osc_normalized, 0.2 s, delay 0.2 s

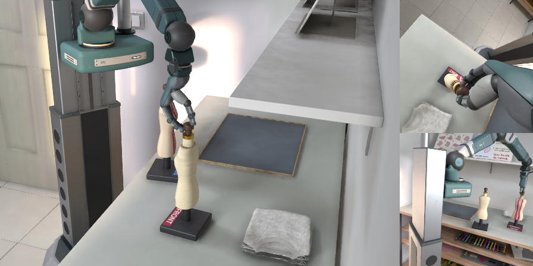R 697 -44 333, 54 26 -80, -71 -35 -61, 21, tips 15 29 124, 24 65 126, 6 66 126. Base. Camera 1679 -737 861, -73 55 -42, 59 81 3

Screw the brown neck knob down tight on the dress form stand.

[-0.002, 0.003, 0.000, 0.001, -0.002, -0.090, 0.87, 0.000, 0.000, 0.000, 0.000, 0.000, 0.000, 0.000, 0.000, 0.000, 0.000, 0.000, 0.000]
